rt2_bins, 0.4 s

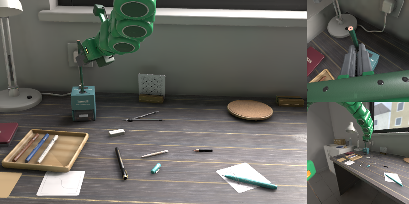R 609 572 189, -11 84 -53, 99 14 2, 7. Camera 182 -304 489, 56 72 -41, 80 -61 1

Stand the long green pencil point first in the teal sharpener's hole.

0 128 128 120 128 128 128 255
